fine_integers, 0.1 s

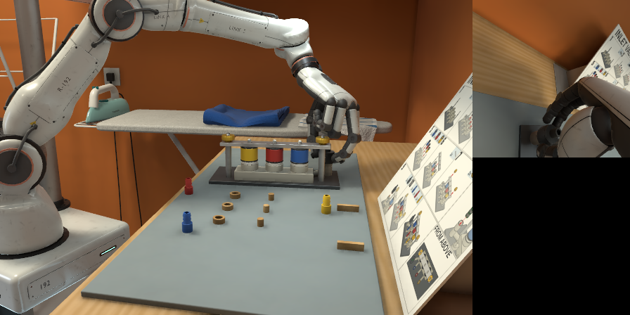R 564 447 70, -5 -20 -98, 98 -21 0, 38, tips 20 37 176, 33 96 178, 9 96 178, -14 58 90, -30 55 83. Base. Camera 872 -500 320, -49 83 -26, 86 50 -1
56437,44718,6970,23374,18932,-2400,3794,2038,3654,17616,3340,9565,17828,883,9590,17785,-1394,5778,9047,-3039,5465,8321,0,0,0

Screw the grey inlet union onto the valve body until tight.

56443,44664,7037,22838,19511,-2371,3789,2061,3664,17618,3334,9557,17829,877,9628,17778,-1395,5778,9347,-2947,5508,8448,4,7,3
